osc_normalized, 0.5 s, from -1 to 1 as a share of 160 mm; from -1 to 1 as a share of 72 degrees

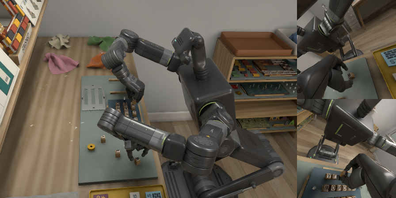R 396 -20 101, 0 -1 -100, -92 38 0, 6, tips 15 31 124, 16 59 125, 6 45 63, -10 43 56, -22 42 51. L 427 282 62, 0 0 -100, 95 31 0, 19, tips 15 -23 124, 15 -71 125, 7 -43 74, -10 -40 66, -22 -39 59. Base. Camera 593 1049 894, -19 -79 -58, -98 18 8

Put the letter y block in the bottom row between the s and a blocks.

[0.026, 0.258, -0.160, -0.001, 0.003, 0.246, 1.00, 0.000, 0.000, 0.000, 0.000, 0.000, 0.000, 0.000, 0.000, 0.000, 0.000, 0.000, 0.000, 0.000, 0.000, 0.000, -0.001, 0.001, 0.000, -0.002, 0.000, 0.001, 0.60, 0.000, 0.000, 0.000, 0.000, 0.000, 0.000, 0.000, 0.000, 0.000, 0.000, 0.000, 0.000, 0.000, 0.000, 0.000, 0.000, 0.000, 0.000]
